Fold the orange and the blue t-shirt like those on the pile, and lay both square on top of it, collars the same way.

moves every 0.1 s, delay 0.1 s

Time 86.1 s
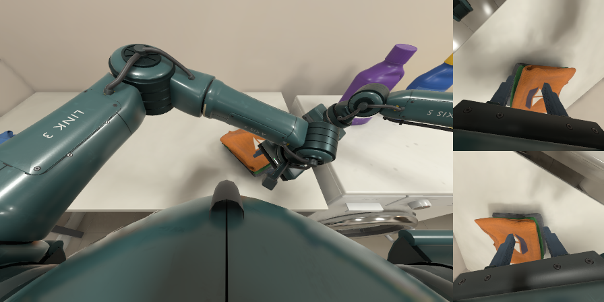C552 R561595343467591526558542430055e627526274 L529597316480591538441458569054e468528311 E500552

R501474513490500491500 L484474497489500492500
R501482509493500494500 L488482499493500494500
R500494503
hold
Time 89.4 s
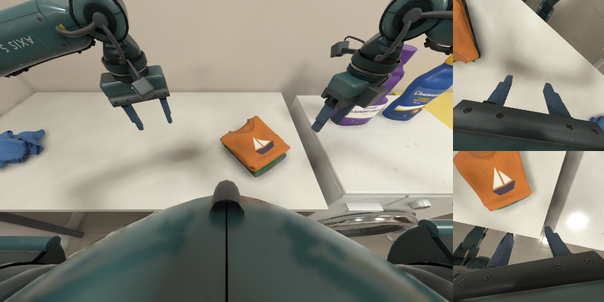C552 R563563324497600503588501548061e623512275 L453565326497600503409499458060e389524291 E500552

R500496482498482497500e501496495 L471497503498484497500
R499498489498489499500 L482499502498490498500
R500499496 L494499501499496500500
hold
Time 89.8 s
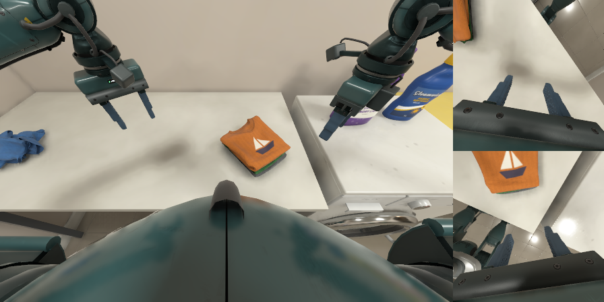C552 R563562318500600500576500565061e624511273 L443564327501600500419500442060e383525284 E500552

R501500500500500500500
hold
B500501500
L500500500 B500503500
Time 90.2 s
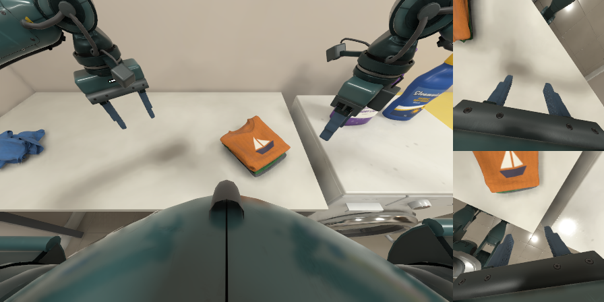C552 R564562318500600500576500565061e624511273 L444564327500600500419500442060e383525284 E500552

B500507500
R499500500 B500510500
B500512500
B500515500
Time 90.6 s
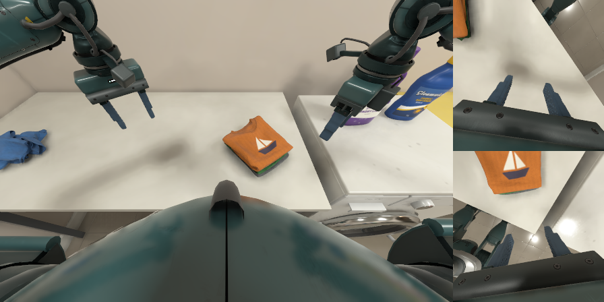C552 R564562318500600500576500565061e625511273 L444564327500600500419500442060e384525284 E500552

B500517499
B500520499
B500522500
B500525500
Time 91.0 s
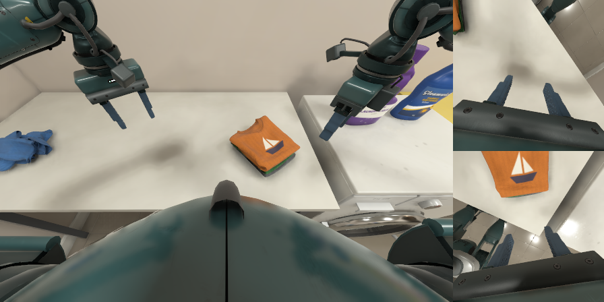C552 R564562318500600500576500565061e624511273 L443564327500600500419500442060e383525284 E500552

B500527500
B500529499
B500530499
B500532499
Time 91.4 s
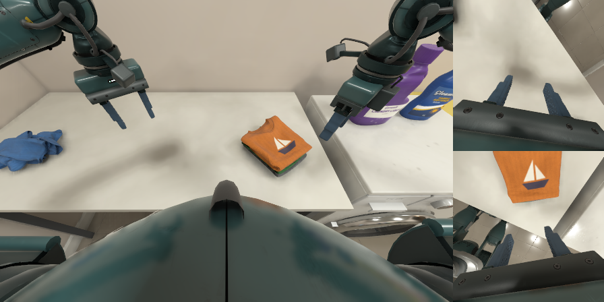C552 R564562318500600500576500565061e626511273 L443564327500600500419500442060e385525284 E500552

B500534500
B500536500
B500537500
B500538499
